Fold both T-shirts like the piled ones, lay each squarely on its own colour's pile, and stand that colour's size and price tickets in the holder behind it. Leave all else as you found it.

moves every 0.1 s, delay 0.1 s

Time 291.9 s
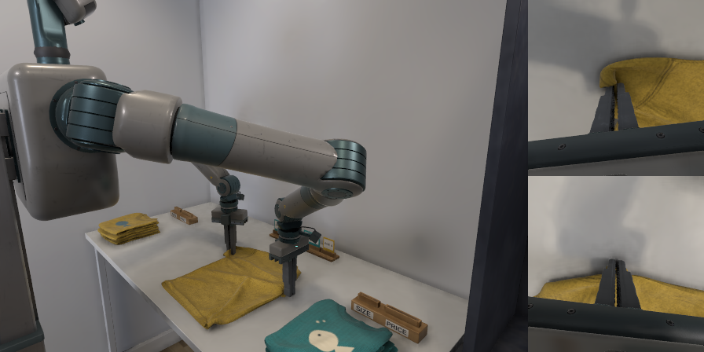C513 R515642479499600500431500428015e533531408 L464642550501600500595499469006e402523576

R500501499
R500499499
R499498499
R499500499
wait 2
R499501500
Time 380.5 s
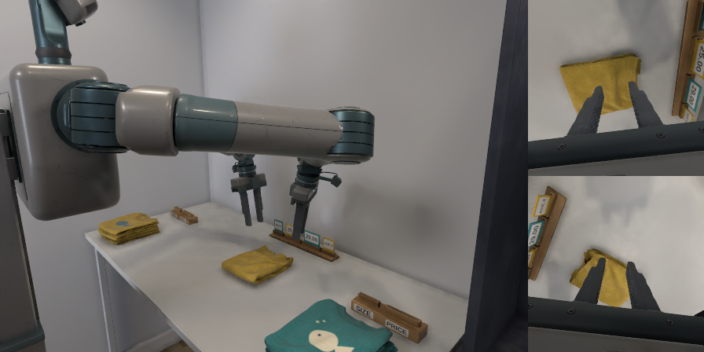C513 R524601496488598513470509405036e537513405 L486607538510599490574499567045e402518576

R497483463497476496500e502483477 L486496481503500503503
R497484464498476496500 L487498480503500503500
R497485465498476496500 L487499480503500503500
R496485466498477496500 L488499480503500503500
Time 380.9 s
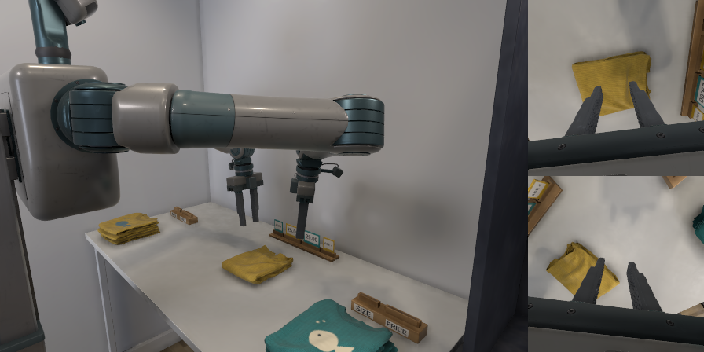C513 R524597486490599509493508401039e537508397 L482606533507599493574500567048e405516575

R496486466497477496500 L488499480503500502500
R496486468497478496500 L489499481503500502500
R497486469497479496500 L488499482502500502503
R497487470498480496500 L489499483502500502500
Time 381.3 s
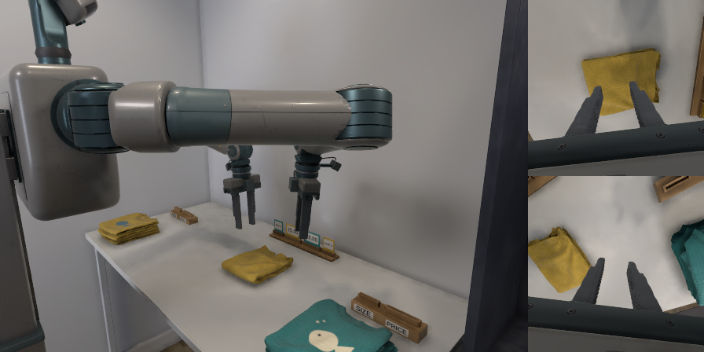C513 R523593476493600505518506402039e537505390 L479606527504600496574499567049e408515574

R497487471498480496500 L489500483502500502500
R497488473498481496500 L490500484502500502500
R497488474498482497500 L490499485502500502500
R497489476498484497500 L491499486502500502500
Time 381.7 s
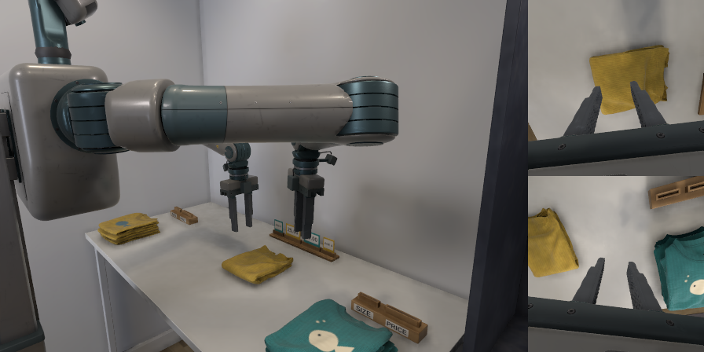C513 R523589466497600502541503409039e537502382 L476606521502600498574500567051e410515572

R498490479498485497500 L491499488502500502500
R498493485
R498496492499494499500 L496499495
hold
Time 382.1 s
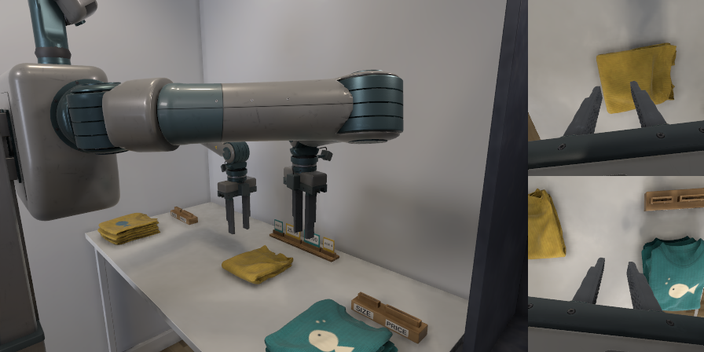C513 R523587461500600500552500414039e536501378 L475606518500600500574500567051e412515570

hold
hold
L498499500
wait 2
R498498500
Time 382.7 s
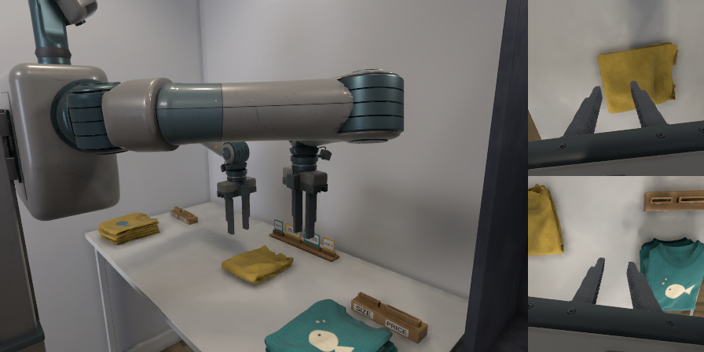C513 R523586460500600500553500415039e536501378 L475606517500600500574500567051e412515570

L498499501
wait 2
L498499500
hold
R498499500
hold
L498506496501500498497
L498519490503500496500
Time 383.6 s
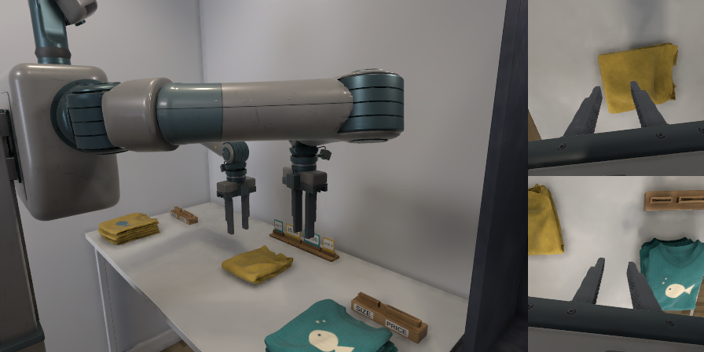C513 R523586460500600500553500415039e536501378 L474606518500600500574500567050e412515571

L498534482506501493494
L498545475508501491500
L498553474508501490500
L498558478506500491500e511540479
